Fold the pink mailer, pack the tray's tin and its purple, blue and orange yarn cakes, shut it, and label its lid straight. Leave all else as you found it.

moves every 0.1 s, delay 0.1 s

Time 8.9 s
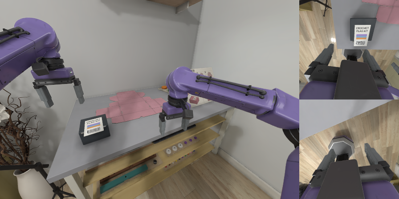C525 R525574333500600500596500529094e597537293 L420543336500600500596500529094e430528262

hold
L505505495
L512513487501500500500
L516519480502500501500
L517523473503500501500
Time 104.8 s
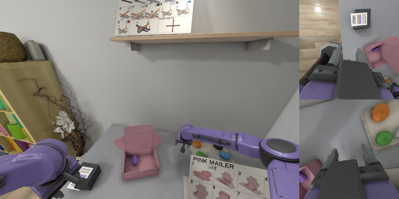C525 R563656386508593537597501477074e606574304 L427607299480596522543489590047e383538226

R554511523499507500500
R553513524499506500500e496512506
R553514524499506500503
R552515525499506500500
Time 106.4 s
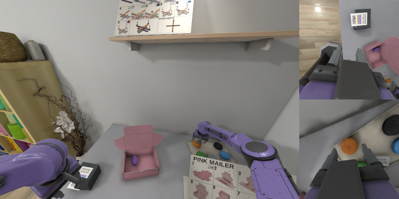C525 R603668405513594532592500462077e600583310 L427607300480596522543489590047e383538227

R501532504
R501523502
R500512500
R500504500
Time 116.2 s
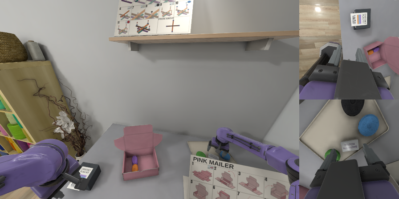C525 R622666377509599515587500450084e618580291 L427607299480596522543489590047e383538226

hold
hold
R501512501
R502525501500501500500
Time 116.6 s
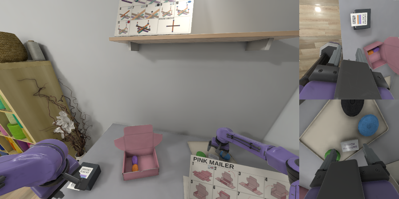C525 R622666377509598515586500450084e618580291 L427607299480596522543489590047e383538226

R502534501e490509513
R501533501e490512512
R501524501
R500512500
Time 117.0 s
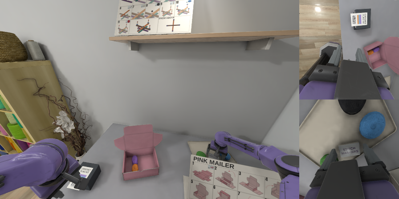C525 R623677377509598515586499449084e615583295 L427607299480596521543489590047e383537226

R500504500
hold
hold
hold
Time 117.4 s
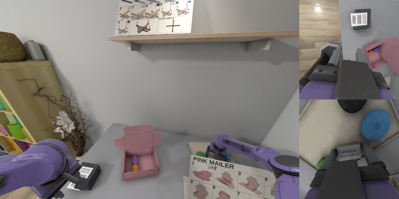C525 R623680377509598515586500449084e614584296 L427607300480596522543489590047e383538226

R500500500500500500493
hold
R500499500500500500493
hold
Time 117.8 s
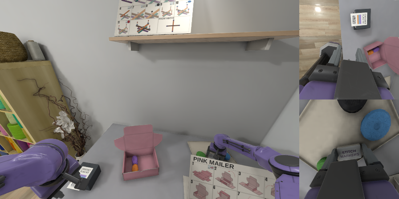C525 R623680377509598515586500449070e614584296 L427607299480596522543489590047e383538226

R500500500500500500493
hold
R500500500500500500493
R500500500500500500504
R500489500
R500470500
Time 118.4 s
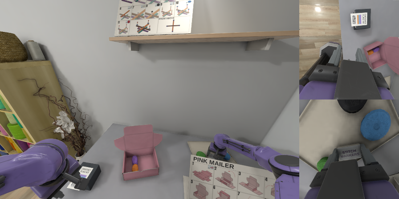C525 R623680377509598515586500449069e614584296 L427607299480596522543489590047e383538226

R500463499
R499475499
hold
hold
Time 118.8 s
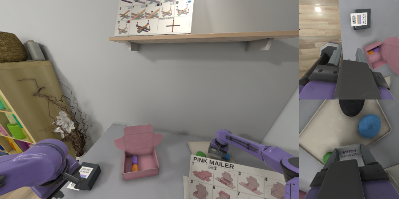C525 R623670377509598515586500449069e617581292 L427607300480596522543489590047e383538227

hold
R500500500
hold
hold
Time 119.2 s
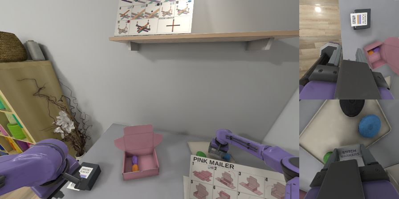C525 R623670377509598515586500449069e617581292 L427607299480596521543489590047e383538226

R499499499
hold
hold
hold
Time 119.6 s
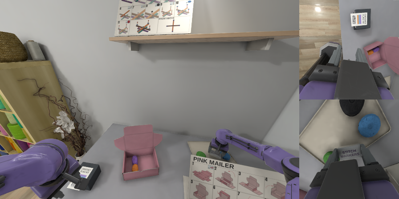C525 R623670377509598515586500449069e617581292 L427607299480596522543489590047e383538226

R480490504501498500500
R459481509502495500500
R444476511502492500500
R441476509502491500500
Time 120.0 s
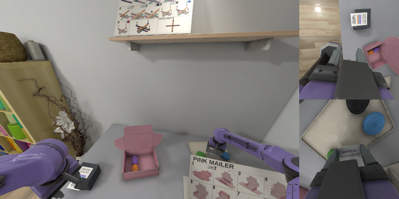C525 R616667378509598517587500451069e617580292 L427607299480596522543489590047e383538226

R441478507502491500500
R441479505502491500500e493494509
R441481502502491500500
R440483499502491500500
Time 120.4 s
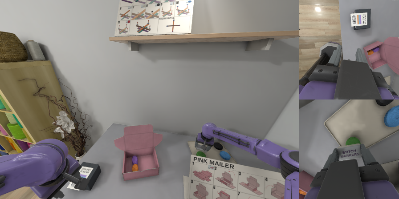C525 R594658381507598520592501461069e615577295 L427607299480596521543489590047e383538226

R439485497502490500500
R438487494502490499500
R438489492502490499500
R439491490502490500500e484494515
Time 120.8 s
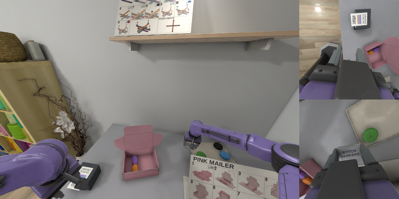C525 R571652380505597524596501473069e610573300 L427607299480596521543489590047e383538226

R439493489503490500500
R439495488503490500500
R438498488503490500500
R438500488502490500500e471495520
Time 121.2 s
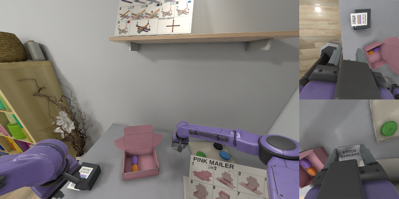C525 R548650376503596528599501486069e603570306 L427607299480596522543489590047e383538226

R439502488502489500500
R439504488502489500500
R439505489503490500500
R438507491503491500500e459501518
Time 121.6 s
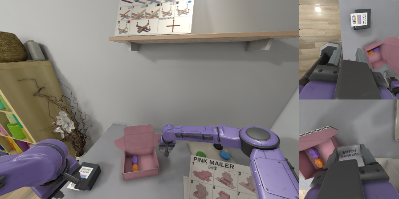C525 R524650372500595530600500500069e591568313 L427607299480596521543489590047e383538226

R439509493502491500500e458505516
R441513495502491500500e456508514
R455526501502493500500e459516512
R470541508502495501500e468526509
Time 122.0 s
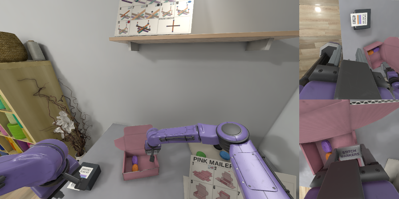C525 R501654369496594533599500512069e574569320 L427607299480596522543489590047e383538226

R486554514e473533507
R495557516e478535504 Le500500500
R500546511e484528502
R501531505500500500500e492521500
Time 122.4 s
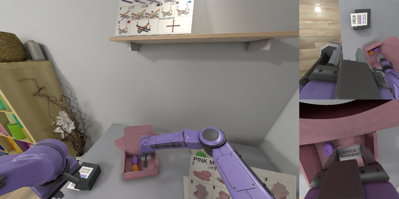C525 R493672373495594534599500516069e563580323 L427607299480596522543489590047e383538226

R502515502e496510500
R502506500500500500510
hold
hold
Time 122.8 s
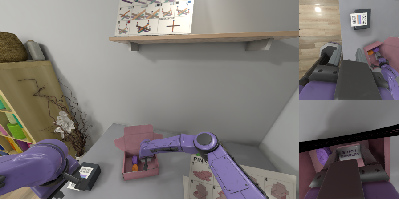C525 R493680374495594534599500516079e560585323 L427607300480596522543489590047e383538227

hold
hold
R500499500500500500493
hold
